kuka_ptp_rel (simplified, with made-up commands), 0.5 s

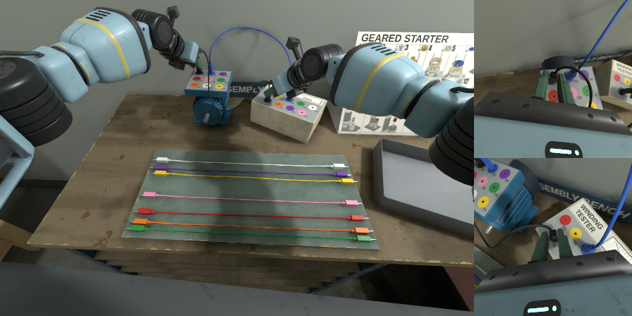R joints 110 14 -95 51 95 -40 -5, 754 -49 980, 53 45 -72, 65 -76 1, 18. L joints 113 19 -92 40 90 -44 4, 813 200 1028, 67 -23 -70, -32 -95 1, 18. Torso joints 442. Base. Camera 170 7 1349, 63 6 -77, 9 -100 0

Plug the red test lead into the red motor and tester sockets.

R: PTP_REL {A1 8.56, A2 10.49, A3 -4.94, A4 18.18, A5 -0.57, A6 -6.23, A7 6.64}
L: PTP_REL {A1 8.47, A2 11.82, A3 -5.99, A4 22.93, A5 -1.88, A6 -7.29, A7 8.87}
